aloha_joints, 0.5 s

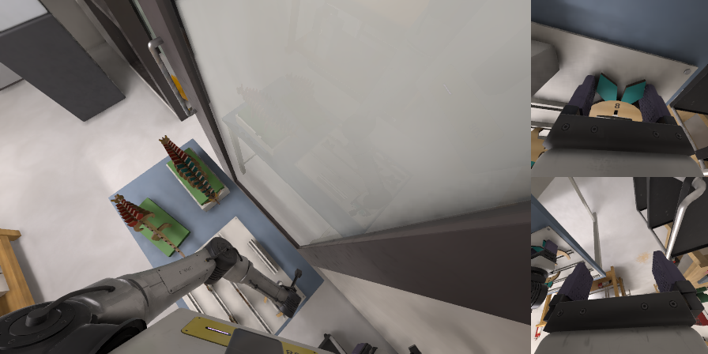R joints -66 21 18 133 -149 87 -139, -23 -370 244, -30 7 -95, -62 -77 14, 94. L joints 22 -8 -122 63 26 -61 -99, 77 -103 13, 0 1 -100, -50 -87 -1, 70. Torso joints 743. Camera 215 13 981, 36 9 -93, 24 -97 0
[0.380, -0.147, -2.128, 1.103, 0.458, -1.070, -1.728, 0.75, -1.158, 0.359, 0.323, 2.318, -2.592, 1.522, -2.433, 1.00, 0.743]

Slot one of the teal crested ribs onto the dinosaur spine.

[0.382, -0.146, -2.127, 1.108, 0.458, -1.074, -1.727, 0.67, -1.158, 0.359, 0.323, 2.318, -2.592, 1.522, -2.433, 1.00, 0.743]
